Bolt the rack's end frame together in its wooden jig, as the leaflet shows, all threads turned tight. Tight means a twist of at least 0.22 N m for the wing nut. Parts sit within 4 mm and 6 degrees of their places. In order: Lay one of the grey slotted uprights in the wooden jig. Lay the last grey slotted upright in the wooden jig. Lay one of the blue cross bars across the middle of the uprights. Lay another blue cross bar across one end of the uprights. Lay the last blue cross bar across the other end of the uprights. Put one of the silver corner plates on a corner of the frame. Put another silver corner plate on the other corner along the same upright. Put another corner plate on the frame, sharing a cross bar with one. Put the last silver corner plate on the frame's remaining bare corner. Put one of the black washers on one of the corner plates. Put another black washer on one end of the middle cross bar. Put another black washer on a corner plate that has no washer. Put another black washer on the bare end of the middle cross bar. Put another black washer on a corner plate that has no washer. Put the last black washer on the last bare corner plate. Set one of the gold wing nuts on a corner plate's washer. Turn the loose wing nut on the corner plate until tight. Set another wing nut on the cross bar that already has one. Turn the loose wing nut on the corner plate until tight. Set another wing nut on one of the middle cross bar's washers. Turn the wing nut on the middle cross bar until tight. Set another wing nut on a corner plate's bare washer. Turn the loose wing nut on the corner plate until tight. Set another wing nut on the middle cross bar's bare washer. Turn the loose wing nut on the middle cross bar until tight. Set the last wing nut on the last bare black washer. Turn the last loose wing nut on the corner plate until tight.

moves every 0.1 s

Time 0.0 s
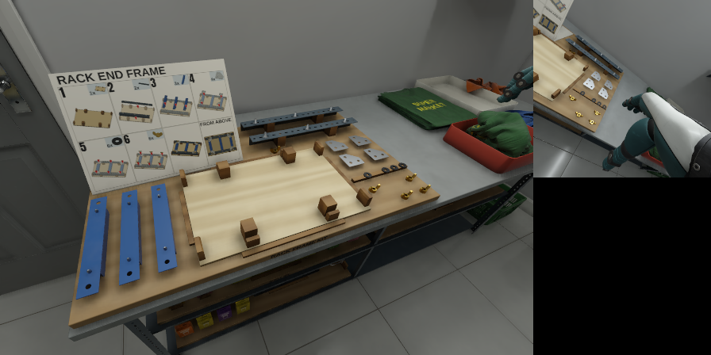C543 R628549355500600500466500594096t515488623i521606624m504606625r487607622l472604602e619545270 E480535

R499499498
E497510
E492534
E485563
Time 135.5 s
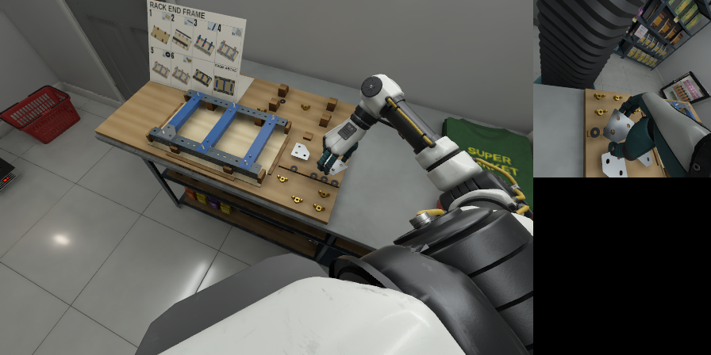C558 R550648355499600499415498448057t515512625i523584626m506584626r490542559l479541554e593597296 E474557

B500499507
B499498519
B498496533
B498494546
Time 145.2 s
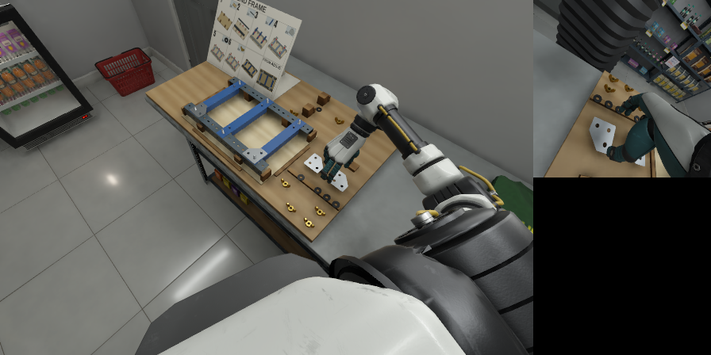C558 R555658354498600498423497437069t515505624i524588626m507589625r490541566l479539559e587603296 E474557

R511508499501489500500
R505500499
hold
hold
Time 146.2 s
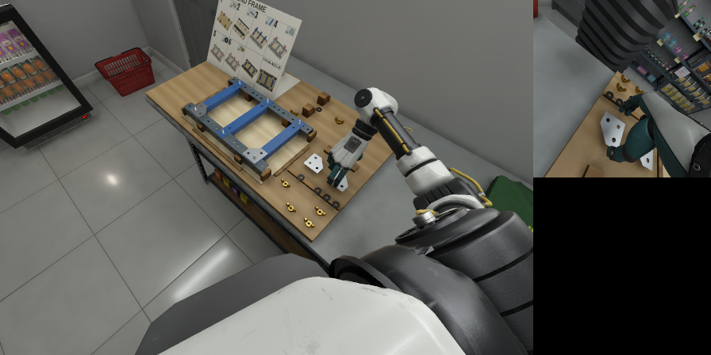C558 R558661354498600499430498429069t515505624i524588626m507589625r490541566l479539559e584604297 E474557

hold
R499505499
R499513499
R499517499
R499514500
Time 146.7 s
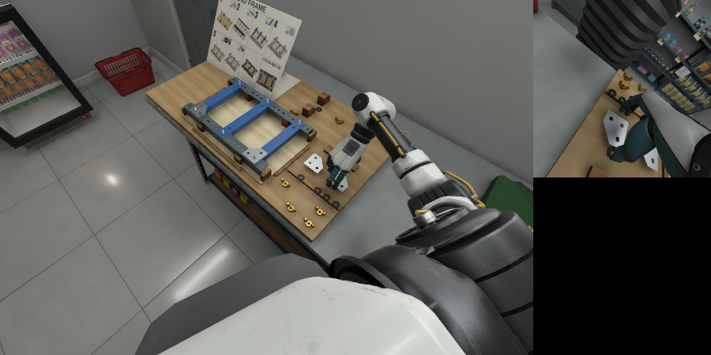C558 R558665354498600498430498429069t515505624i524588626m507589625r490541566l479539559e582606297 E474557

R499508500
R499503499
hold
hold
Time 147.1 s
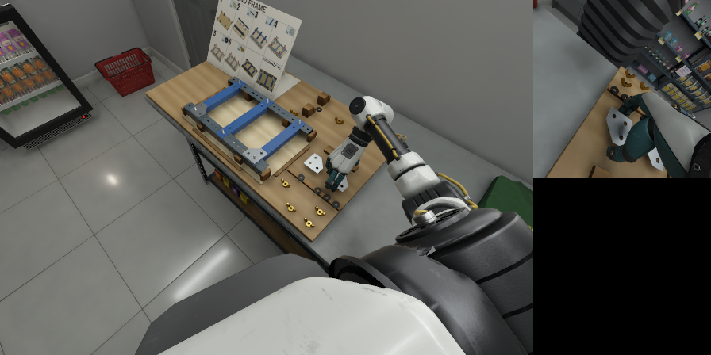C558 R558668354498600499430498429069t515505624i524588626m507589625r490541566l479539559e580607297 E474557

hold
Rt500506500i500492499m500495500
hold
Rt500505500i500496500m500495500
Rt500501500m499500500
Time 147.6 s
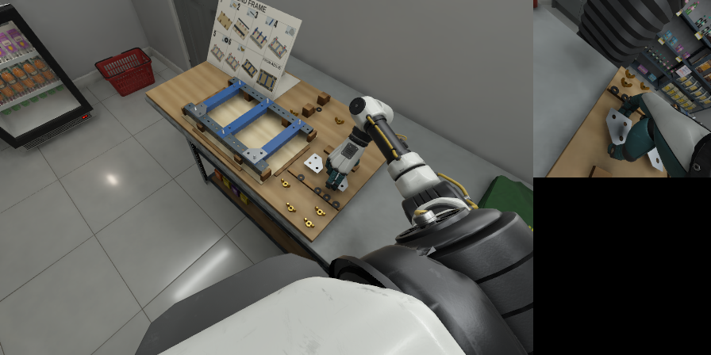C558 R558668354498600499430498429059t515509624i524583625m507583625r490541566l479539559e580607297 E474557

Rt500505500i500497500m500499500r500500499l500500499
Rt500506500m500499500r500500497l501500497
Rt500506500i500496500m500497500
Ri500496500r500500497l501500497
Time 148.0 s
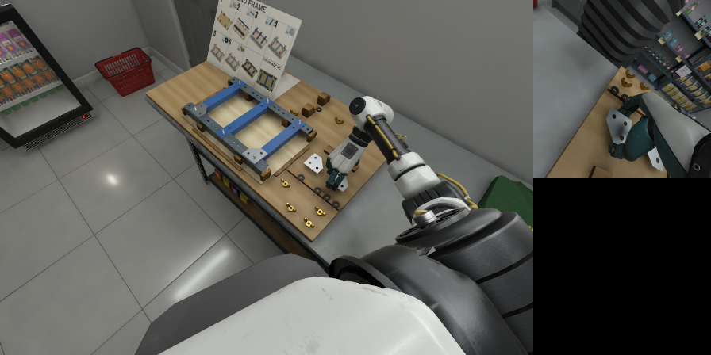C558 R558668354498600499430498429057t515511624i524582626m506583625r490541563l479539557e580607297 E474557

Rt501506500i500495500r500500497
Rl500501498
Rr500501498
hold
R499497499
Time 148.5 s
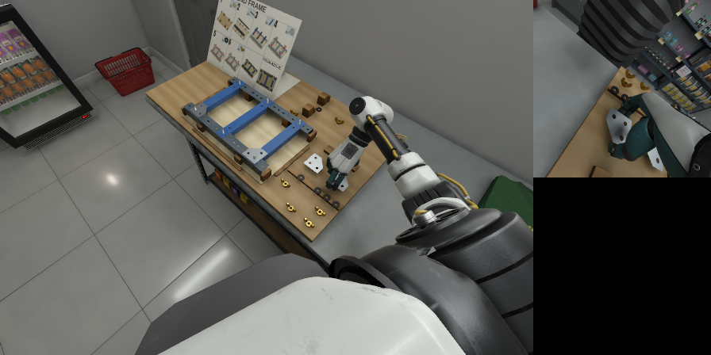C558 R558668354498600499430498429056t515511624i524581626m506583625r490541560l479540554e580607297 E474557

R499495499
R500492499
R500488499
R499481500500501500500
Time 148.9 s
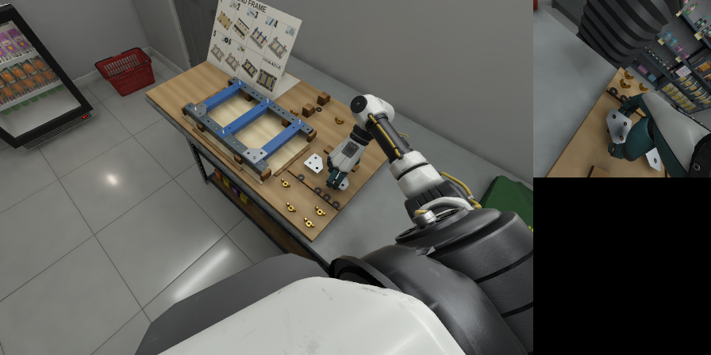C558 R558665354498600499430498429056t515511624i524581626m506583625r490541560l479540554e582606297 E474557

R498472501500503500500
R496462504500508500500
R494457508500514500500
R493467510500519500500
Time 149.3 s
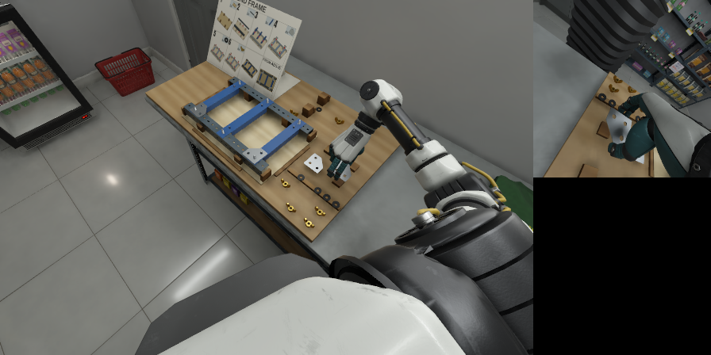C558 R557653356498600499423498436056t515511624i524581626m506583625r490541560l479540554e589599298 E474557

R492482512500522500500
R490493513500524500500
R490497513500524500500
R490498513500524501500
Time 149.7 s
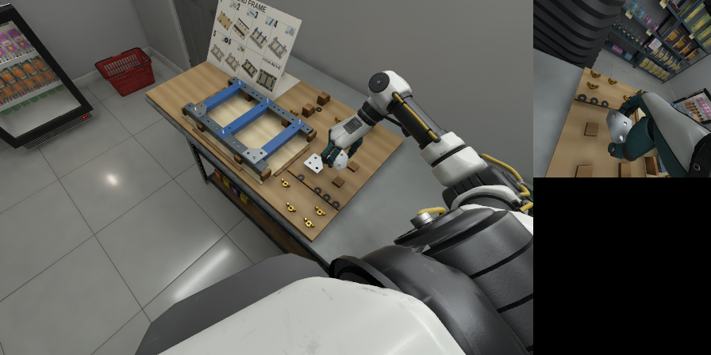C558 R554648361499600499407498463056t515511624i524581626m506583625r490541560l479540554e594594297 E474557

R491498513500523501500
R491498513500523500500
R491499513501523500500
R490499513501523500500
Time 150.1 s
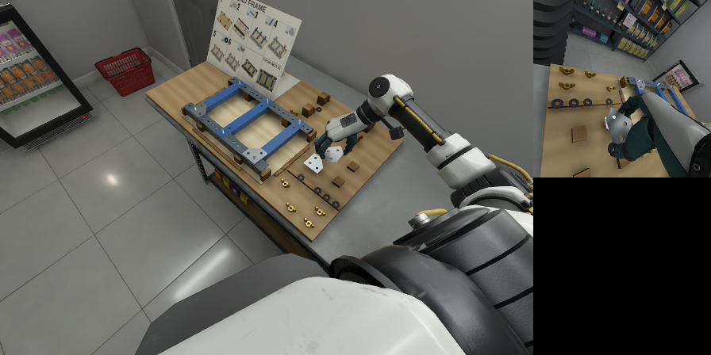C558 R550648366498600499400498494056t515511624i524581626m506583625r490541560l479540554e596593295 E474557

R491499512501523500500
R490498513500524500500
R490498513500523500500
R490498513500523500500
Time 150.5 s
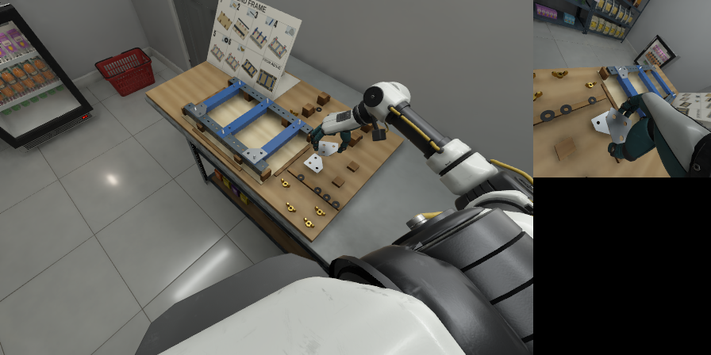C558 R547648372498600500403498526056t515511624i524581626m506583625r490541560l479540554e597594293 E474557

R490499513501523500500
R490499513501523500500
R490498513501524500500
R490498513500524500500
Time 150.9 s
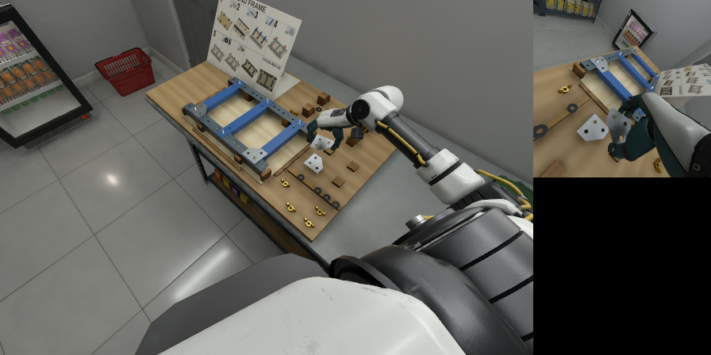C558 R543648377498600501416498555056t515511624i524581626m506583625r490541560l479540554e594599291 E474557

R490498513500524500500
R490498513500523499500
R490499513500523499500
R490499513501523499500
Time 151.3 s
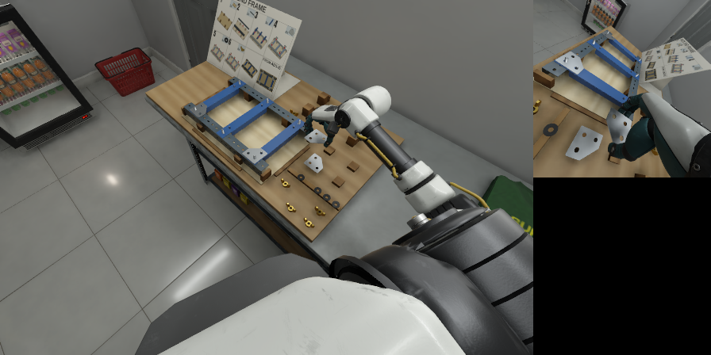C558 R540648383498600501438498578056t515511624i524581626m506583625r490541560l479540554e585608290 E474557

R490499513501524500500
R490498512500523500500
R490498513500523500500
R490499513500523499500
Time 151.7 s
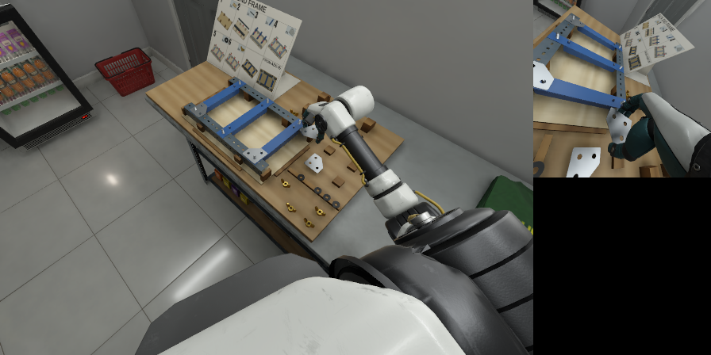C558 R537648388498600502465498594056t515511624i524581626m506583625r490541560l479540554e572617291 E474557

R490499513500524499500
R490499513500524499500
R491498513500523499500
R490498513500523499500
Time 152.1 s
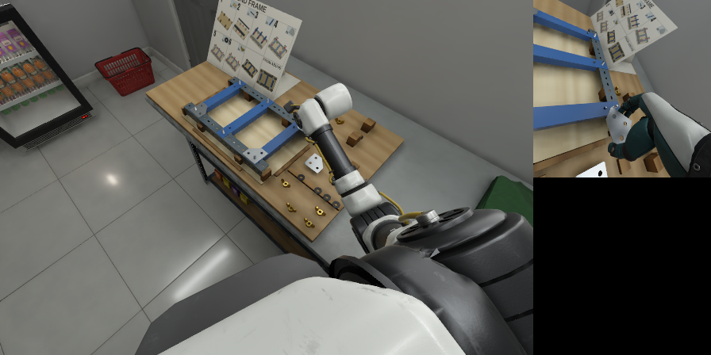C558 R533648393499600502497498600056t515511624i524581626m506583625r490541560l479540554e555621294 E474557

R490498513501523499500
R490499513501523499500
R491499513500524499500
R491498512500524500500
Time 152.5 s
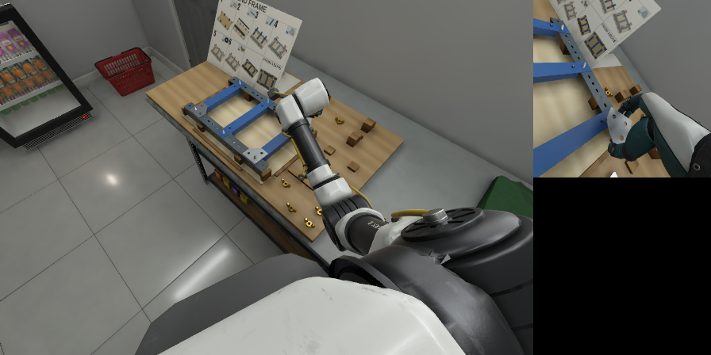C558 R530648399500600502529498596056t515511624i524581626m506583625r490541560l479540554e541621299 E474557

R490498512500523500500
R490498512500523499500
R491498512500522499500
R492498511501520499500t502506500i498495500m501498500r499501499l500501499
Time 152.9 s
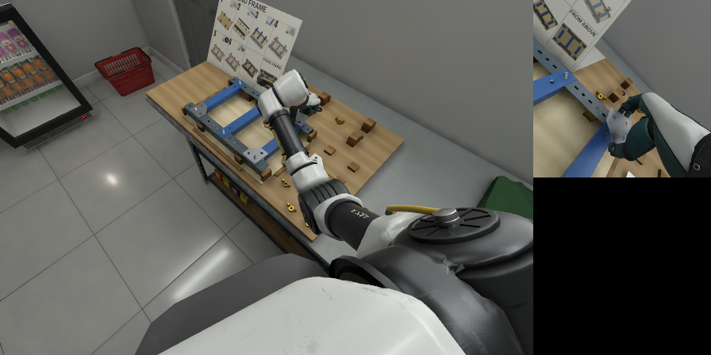C558 R526648404501600501557498582055t515511624i524581626m506582625r490541560l479540554e529615306 E474557

R494500508501517500500
R495506505500511500500
R498512501
R500510499t499506499m500498499
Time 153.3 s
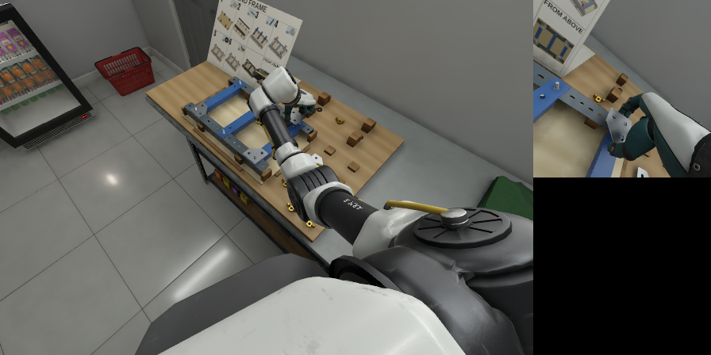C558 R525651407502600501570498572055t517511625i523581626m507582626r490542559l478541554e524611310 E474557

hold
hold
hold
Rt500504500i501496499m499497500
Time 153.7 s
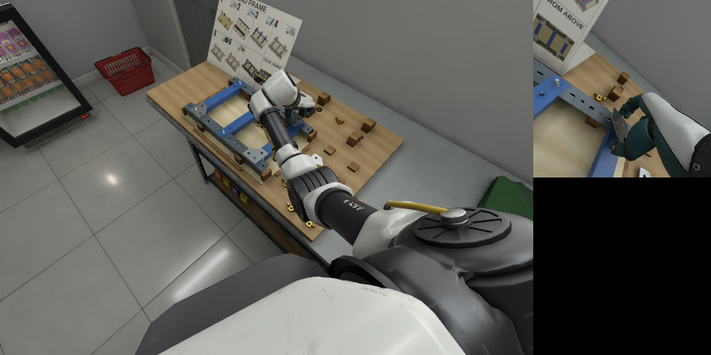C558 R525653407502600501570498572048t516516624i522578626m507580625r490542559l478541554e524611309 E474557

Rt500502500r500499501l500499501
Rt500501501
Ri500498500m500500501r500499502l501499502
R500497498t500501500r500500502
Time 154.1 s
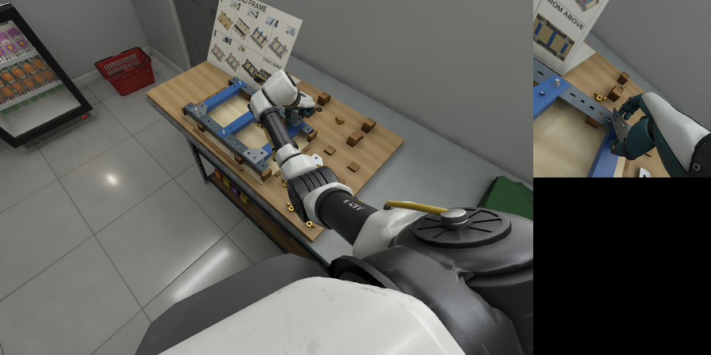C558 R525653407502600501570498572047t515515624i524577625m506578625r490541560l478540555e524611309 E474557

Rt500501500m500501500r500500503l501500502
Ri500498500
Rl500500502
Rr500500501
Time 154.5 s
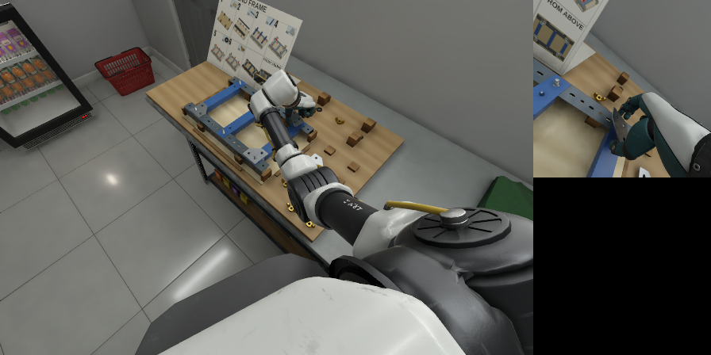C558 R525652407502600501570498572048t515515624i524578626m506579625r490541563l479540557e524611309 E474557

R499499498t500501500
R499501498r500499501
R499502498
R500501498
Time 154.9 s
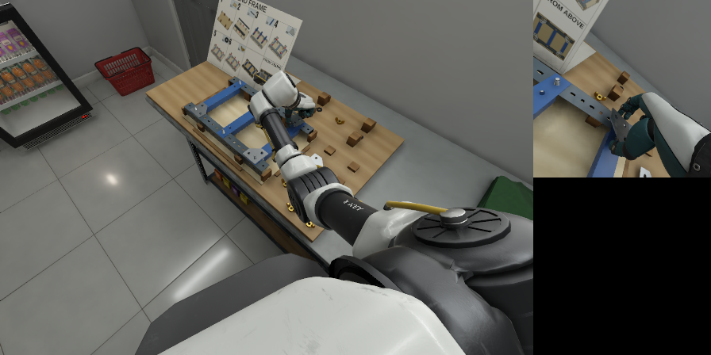C558 R525653407502600501570498572048t515515624i524578626m506579625r490540564l478540558e524612309 E474557

R501500498
R501500498
R501500499
R500500499500501500500
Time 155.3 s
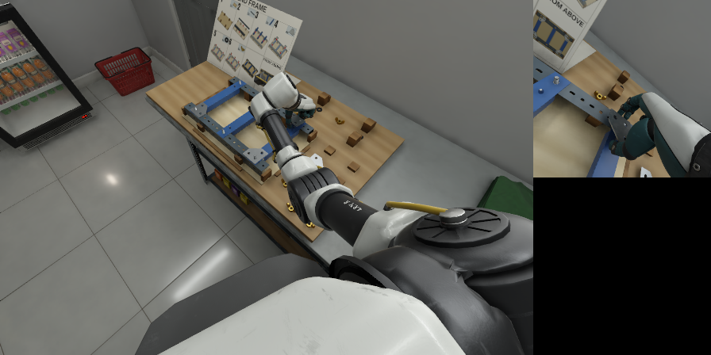C558 R525654407502600501570498572049t515515624i524577626m506579625r490540564l478540558e524612309 E474557

hold
hold
hold
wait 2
R499499498
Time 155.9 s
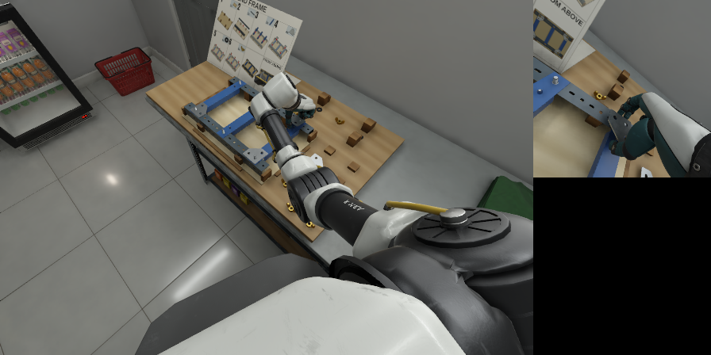C558 R525654407502600501570498571049t515514624i524577626m506579625r490540564l478540558e524612309 E474557

R499500498
hold
R500499499
hold
